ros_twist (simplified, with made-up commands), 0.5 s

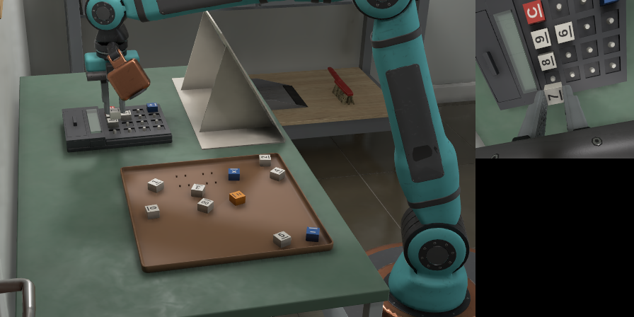R 743 -233 86, 0 0 -100, -100 -3 0, 22. Base. Camera 822 1364 791, -19 -86 -46, -98 21 2

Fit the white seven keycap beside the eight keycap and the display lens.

twist: {linear: {x: 0.002, y: -0.004, z: -0.022}, angular: {x: 0.01, y: 0.00, z: 0.01}}
gripper: {position: 0.000}
cmd_vel: {linear: {x: 0.000, y: 0.000}, angular: {z: 0.000}}
